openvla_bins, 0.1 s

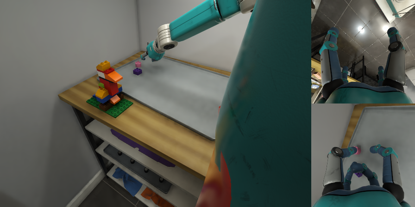R -28 -230 748, -34 5 94, 27 96 5, 0, tips 0 -28 123, 30 0 123, 0 -17 79, -30 0 123. L -295 475 -270, 0 77 64, 53 -54 65, 126, tips 0 73 123, 73 0 123, 0 -73 123, -73 0 123. Base. Head -58 40. Camera 377, 0 -77 -64

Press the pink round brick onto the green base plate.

128 128 128 128 128 128 0 128 128 128 128 128 128 128 128 128 128 128 128 127 128 128 128 128 128 255 128 128 128 128 128 128 128 128 128 128 128 128 144 128 128 128 128
